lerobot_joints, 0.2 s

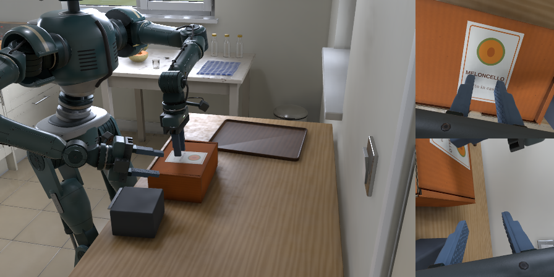R joints 71 74 -102 110 -119 -12 101, 511 -226 989, 71 66 -25, 18 17 97, 50. L joints 92 -1 -102 74 90 -78 92, 476 -71 956, 8 1 -100, 30 -95 1, 30. Torso joints 440. Base. Camera 1161 -1043 1536, -47 78 -42, 86 51 -1
{"right_j1.pos": 70.8, "right_j2.pos": 74.0, "right_j3.pos": -101.6, "right_j4.pos": 110.0, "right_j5.pos": -118.6, "right_j6.pos": -11.8, "right_j7.pos": 101.2, "right_grip.pos": 45, "left_j1.pos": 91.6, "left_j2.pos": -0.8, "left_j3.pos": -102.0, "left_j4.pos": 73.8, "left_j5.pos": 90.5, "left_j6.pos": -78.2, "left_j7.pos": 92.4, "left_grip.pos": 27, "t1.pos": 440.2, "forward.pos": 0.0, "left.pos": 0.0, "turn_left.pos": 0.0}

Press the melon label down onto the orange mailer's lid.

{"right_j1.pos": 74.6, "right_j2.pos": 73.6, "right_j3.pos": -106.3, "right_j4.pos": 109.4, "right_j5.pos": -117.0, "right_j6.pos": -13.1, "right_j7.pos": 100.6, "right_grip.pos": 45, "left_j1.pos": 92.0, "left_j2.pos": -1.0, "left_j3.pos": -102.7, "left_j4.pos": 78.5, "left_j5.pos": 90.1, "left_j6.pos": -77.6, "left_j7.pos": 97.3, "left_grip.pos": 27, "t1.pos": 441.2, "forward.pos": 0.0, "left.pos": 0.0, "turn_left.pos": 0.0}
